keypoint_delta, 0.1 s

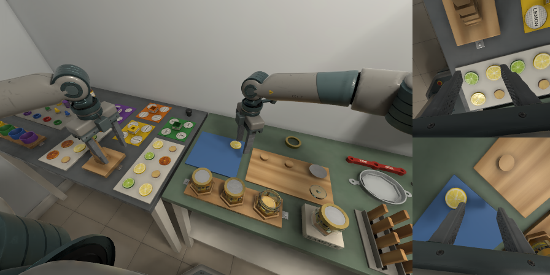R 150 508 463, 0 100 -1, 23 -1 -97, 61. L -326 455 382, 0 100 0, 44 0 90, 74. Base. Head 20 45. Camera 585, 0 71 70, 100 0 0

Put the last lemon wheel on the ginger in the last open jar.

R489517546501499503501501503 L500500500500500499500500499 B500500500
